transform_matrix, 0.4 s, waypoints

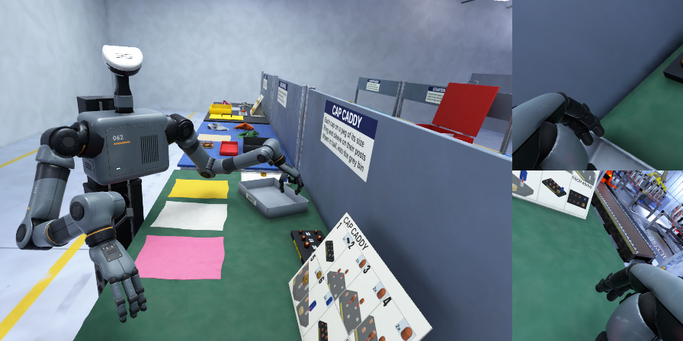R 568 -273 130, 0 0 -100, 100 0 0, 96, tips 17 -13 122, 29 106 123, 6 107 125, -18 107 121. L 429 575 120, 0 0 -100, -78 -63 0, 49, tips 17 -14 123, 27 -79 125, 6 -79 125, -13 -40 67. Base. Camera 1164 -517 665, -62 71 -33, 74 67 6
right matrix: -0.001 1.000 -0.001 0.568 1.000 0.001 0.000 -0.273 0.000 -0.001 -1.000 0.130; gripper: 0.096; thumb: 0.017 -0.013 0.122; index: 0.029 0.106 0.123; middle: 0.006 0.107 0.125; ring: -0.018 0.107 0.121
left matrix: 0.629 -0.777 -0.003 0.429 -0.777 -0.629 0.004 0.575 -0.005 0.000 -1.000 0.120; gripper: 0.049; thumb: 0.017 -0.014 0.123; index: 0.027 -0.079 0.125; middle: 0.006 -0.079 0.125; ring: -0.013 -0.040 0.067
base: 0.000 0.000 0.000

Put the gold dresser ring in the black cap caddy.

left matrix: 0.727 -0.686 -0.012 0.307 -0.686 -0.727 0.009 0.676 -0.015 0.002 -1.000 0.123; index: 0.027 -0.080 0.125; middle: 0.006 -0.080 0.125; ring: -0.013 -0.040 0.066
